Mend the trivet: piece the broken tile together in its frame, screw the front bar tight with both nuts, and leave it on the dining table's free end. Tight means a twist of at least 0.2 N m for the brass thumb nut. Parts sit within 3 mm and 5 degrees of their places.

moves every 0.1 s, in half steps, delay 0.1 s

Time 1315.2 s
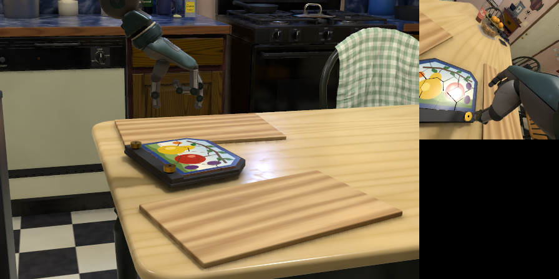C517 R489571540500600500600500505047t515504624i515589625m506544575e498438537

done
